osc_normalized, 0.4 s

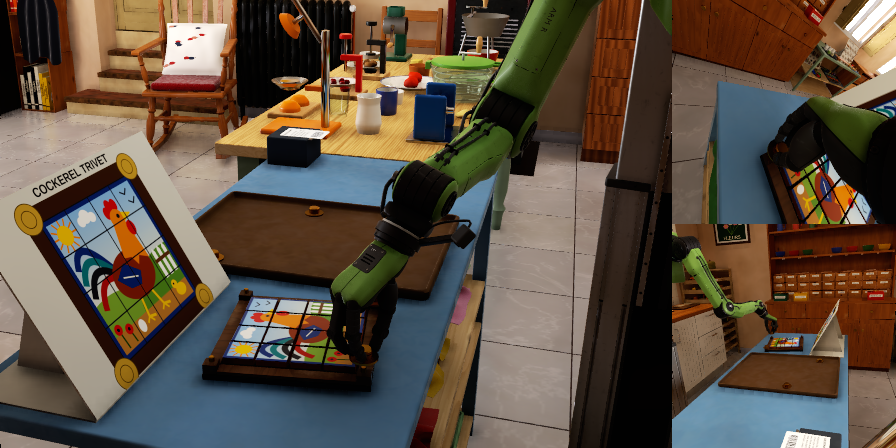R 542 -338 69, 0 -1 -100, 88 -47 0, 15, tips 15 31 124, 24 60 126, 6 62 124, -10 43 55. Base. Camera 1370 29 605, -83 -41 -37, -45 89 1

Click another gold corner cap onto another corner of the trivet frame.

[-0.010, -0.005, 0.002, 0.000, 0.000, 0.000, 1.00, 0.007, 0.014, -0.005, -0.007, -0.005, -0.005, 0.000, -0.009, -0.006, 0.000, 0.000, 0.000, -0.004, 0.000, -0.001]
